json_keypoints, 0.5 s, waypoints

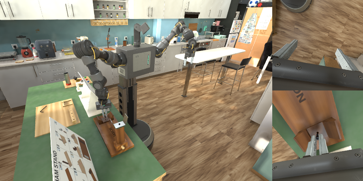R 282 -501 938, 0 1 -100, -33 -94 -1, 9. L 344 454 1190, 0 0 -100, 0 100 0, 110. Base. Camera 1117 -860 1638, -68 55 -48, 62 78 1
{"right": {"points": [281.4, -501.4, 1058.1, 286.6, -487.1, 938.2, 277.1, -514.2, 938.0]}, "left": {"points": [344.4, 454.0, 1309.8, 344.4, 518.9, 1189.8, 344.3, 388.9, 1189.8]}, "base": [0.0, 0.0, 0.000]}

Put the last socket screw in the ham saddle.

{"right": {"points": [281.7, -502.3, 1050.1, 285.5, -492.1, 930.1, 278.8, -511.2, 930.0]}, "left": {"points": [344.1, 454.0, 1309.9, 344.1, 519.0, 1189.8, 344.1, 389.0, 1189.9]}, "base": [-0.1, 0.0, 0.000]}
